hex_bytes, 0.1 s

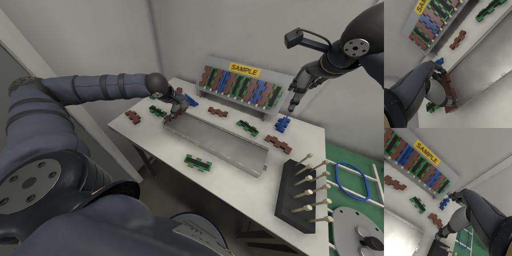R 319 251 340, 0 100 0, 48 0 88, 96, tips 15 -12 123, 21 106 124, 4 106 125, -13 107 122, -28 104 102. L -61 422 442, -14 99 4, -62 -6 -78, 41, tips 15 -8 124, 15 -83 125, 6 -45 63, -10 -42 56, -22 -42 51. Base. Head 29 50. Camera 523, 0 76 65, 100 0 0

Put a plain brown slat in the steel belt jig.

80080080080080080000080080080080080080080080080080080080080080080081A7DD8607EB7FD7B7BB4800800800800800800800800800800800800800800800800800800800800
